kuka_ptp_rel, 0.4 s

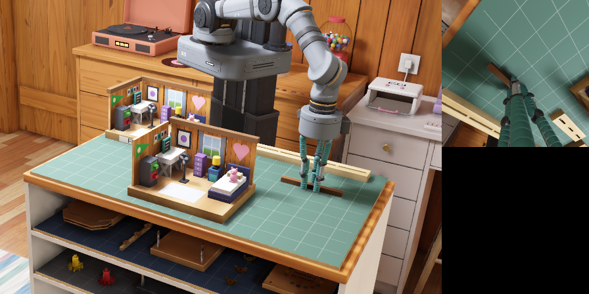R joints -50 -33 66 64 -16 59 -46, 214 597 24, 0 0 -100, 92 40 0, 22. Torso joints 837. Base. Camera 1321 1458 681, -62 -68 -38, -76 65 7

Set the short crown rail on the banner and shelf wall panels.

PTP_REL {A1 0.03, A2 0.02, A3 -4.43, A4 1.07, A5 -1.25, A6 4.01, A7 -1.27}
GRIP(16.8)
